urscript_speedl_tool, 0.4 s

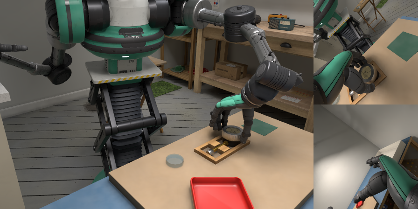R -361 149 616, 92 -10 -37, -37 -4 -93, 96, tips 15 -12 123, 21 106 124, 4 106 125, -13 107 122, -28 104 102. L 214 369 636, -2 100 1, 47 1 -88, 65, tips 15 -7 124, 21 -87 125, 4 -87 125, -12 -87 122, -27 -89 109. Base. Camera 1248, 0 41 91, 100 -1 0

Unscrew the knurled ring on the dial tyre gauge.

speedl(in_tool([0.000, 0.000, 0.000, 0.00, 0.00, 0.00]), a=5) # right
rq_move(0) # right
set_thumb([0.000, 0.000, 0.000]) # right
set_index([0.000, 0.000, 0.000]) # right
set_middle([0.000, 0.000, 0.000]) # right
set_ring([0.000, 0.000, 0.000]) # right
set_little([0.000, 0.000, 0.000]) # right
speedl(in_tool([0.000, 0.000, 0.001, -0.01, 0.01, -0.02]), a=5) # left
rq_move(150) # left
set_thumb([0.002, -0.051, -0.002]) # left
set_index([0.000, 0.028, 0.000]) # left
set_middle([0.000, 0.018, 0.000]) # left
set_ring([0.000, 0.020, 0.000]) # left
set_little([-0.002, 0.020, 0.000]) # left
set_base([0.000, 0.000, 0.000])
